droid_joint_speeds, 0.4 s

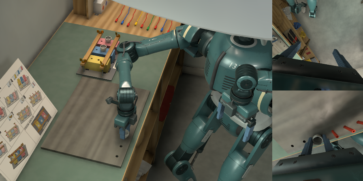R joints 67 33 -74 95 -109 94 118, 474 -136 38, 1 0 -100, -86 -51 -1, 34. L joints -10 129 39 116 -44 92 -136, 323 263 345, 0 0 -100, 0 100 0, 110. Torso joints 401. Base. Camera 1153 849 1336, -44 -60 -66, -82 57 4

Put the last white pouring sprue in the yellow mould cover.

[0.02, 0.00, 0.01, 0.01, 0.02, 0.02, 0.00, 0.77, 0.00, 0.00, 0.00, 0.00, 0.00, 0.00, 0.00, 0.00, 0.000, 0.000, 0.000, 0.000]
